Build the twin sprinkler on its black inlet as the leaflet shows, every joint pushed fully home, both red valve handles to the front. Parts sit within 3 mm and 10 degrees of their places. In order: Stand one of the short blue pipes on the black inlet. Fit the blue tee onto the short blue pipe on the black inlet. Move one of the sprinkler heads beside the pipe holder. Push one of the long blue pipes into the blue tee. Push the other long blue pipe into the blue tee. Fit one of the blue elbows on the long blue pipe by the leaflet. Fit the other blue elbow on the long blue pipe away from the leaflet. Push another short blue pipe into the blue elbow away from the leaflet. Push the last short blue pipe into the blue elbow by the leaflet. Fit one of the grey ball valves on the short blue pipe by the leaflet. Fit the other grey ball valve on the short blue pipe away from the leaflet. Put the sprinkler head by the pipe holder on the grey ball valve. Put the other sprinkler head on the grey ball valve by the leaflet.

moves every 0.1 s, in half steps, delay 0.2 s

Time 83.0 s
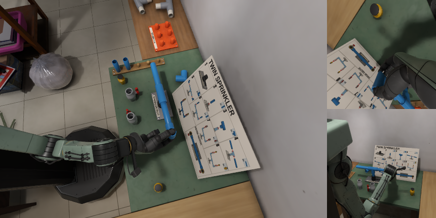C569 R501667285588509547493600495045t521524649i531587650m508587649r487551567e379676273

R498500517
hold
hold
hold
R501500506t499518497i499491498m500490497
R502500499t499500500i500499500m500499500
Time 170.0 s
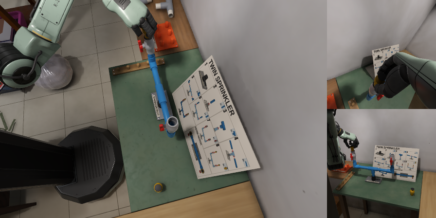C569 R480619371522596518570498429027t520532648i531579650m508577650r487552568e391598319

hold
hold
hold
hold
R500506500t500524493i498490497m500487495r500499501
R500514500t502533488i498485495m499482492
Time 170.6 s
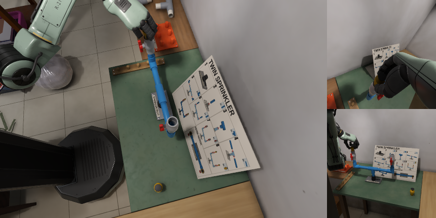C569 R480621371522596518570498428027t520532648i531579650m508577650r487552568e391599318

R500518500t502534488i498484495
R500518500t502534488m499481492r500500499
R500518500i498484495
R499522498
R500524500
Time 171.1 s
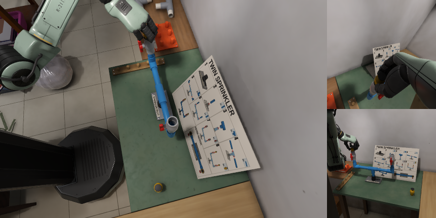C569 R480624371522596519570498429025t520533648i531578649m508576649r487551568e390599318

R502526499
hold
Rt503535487m499483493
hold
hold
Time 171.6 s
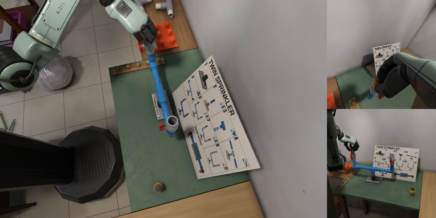C569 R480625372523595519570497429025t520532648i531578649m508576649r487551567e390599317

hold
R501508497
R501498497
R502498499
hold
hold
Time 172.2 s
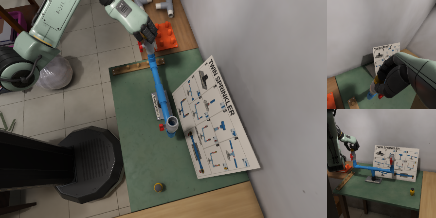C569 R480625371522596518570497429025t520533648i531578649m508576649r487551567e390599317

hold
Rt502528491i498487496m499486494r500501499
Rt502524493i498489497m499487496
hold
hold
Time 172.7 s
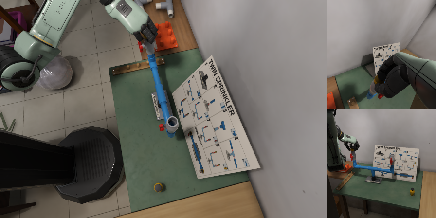C569 R480625371522596518570498429026t520533648i531578649m508576649r487551567e390599317

R500508500t503530490i498486496m500485494r500500501
R501514502t503534488i498485495m500483492
R500520500t503535487i497484495
R500524500
R502524499i497485495
hold
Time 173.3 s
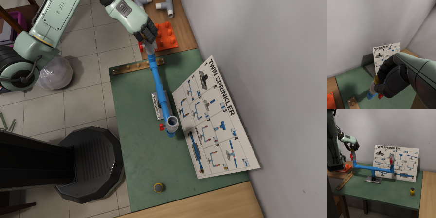C569 R480625371523596519570497429026t521532648i531578649m508576649r487552567e390599317

hold
hold
hold
R502508499
R502498499
R502498499
